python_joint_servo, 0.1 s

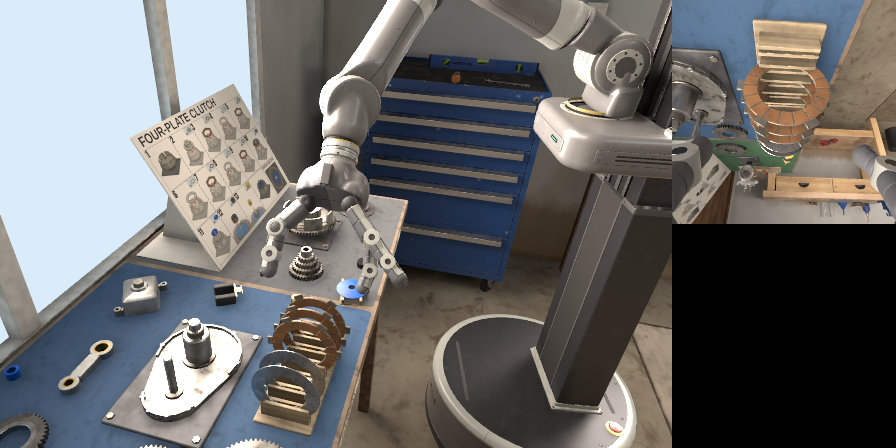R joints -2 60 46 86 -15 23 -148, 616 509 148, 9 66 -75, -99 15 1, 125, tips 0 -75 176, 30 123 158, 0 73 178, -30 124 158. Torso joints 819. Camera 548 1079 570, 6 -86 -51, -99 -10 4
arm.servo_j([-0.030, 1.048, 0.808, 1.505, -0.256, 0.402, -2.589])
arm.gripper.move(0.125)
arm.move_thumb(0.000, -0.075, 0.176)
arm.move_index(0.030, 0.123, 0.158)
arm.move_middle(0.000, 0.073, 0.178)
arm.move_ring(-0.030, 0.124, 0.158)
torso.move(0.819)

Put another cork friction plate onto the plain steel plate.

arm.servo_j([-0.024, 1.053, 0.813, 1.509, -0.255, 0.396, -2.592])
arm.gripper.move(0.126)
arm.move_index(0.030, 0.125, 0.157)
arm.move_ring(-0.030, 0.125, 0.157)
